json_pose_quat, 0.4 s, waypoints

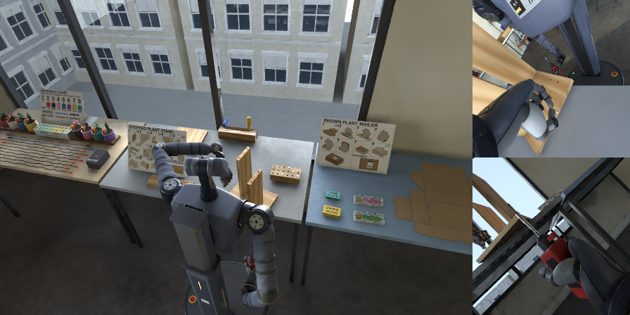R 129 -121 625, 69 72 7, 68 -68 27, 0, tips 24 33 125, 21 47 113, 6 33 95, -8 32 95, -26 44 104. L 377 122 883, 0 0 -100, 70 72 0, 0, tips 18 -36 106, 19 -54 108, 7 -45 64, -10 -43 57, -22 -42 52. Base. Camera -691 -541 2225, 65 34 -67, 40 -91 -8
{"right": {"position": [0.129, -0.121, 0.625], "rotation": [0.189, -0.586, -0.352, -0.705], "gripper": 0.000, "thumb": [0.024, 0.033, 0.125], "index": [0.021, 0.047, 0.113], "middle": [0.006, 0.033, 0.095], "ring": [-0.008, 0.032, 0.095], "little": [-0.026, 0.044, 0.104]}, "left": {"position": [0.377, 0.122, 0.883], "rotation": [0.002, 0.375, 0.927, 0.002], "gripper": 0.000, "thumb": [0.018, -0.036, 0.106], "index": [0.019, -0.054, 0.108], "middle": [0.007, -0.045, 0.064], "ring": [-0.010, -0.043, 0.057], "little": [-0.022, -0.042, 0.052]}, "base": [0.000, 0.000, 0.000]}

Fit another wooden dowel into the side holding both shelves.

{"right": {"position": [0.129, -0.121, 0.626], "rotation": [0.189, -0.587, -0.353, -0.704], "thumb": [0.020, 0.054, 0.119], "index": [0.019, 0.033, 0.104], "middle": [0.006, 0.026, 0.078], "ring": [-0.006, 0.025, 0.085], "little": [-0.017, 0.036, 0.098]}, "left": {"position": [0.297, 0.071, 0.856], "rotation": [0.000, 0.432, 0.902, 0.000], "thumb": [0.018, -0.040, 0.104], "index": [0.020, -0.049, 0.105], "little": [-0.021, -0.042, 0.052]}}
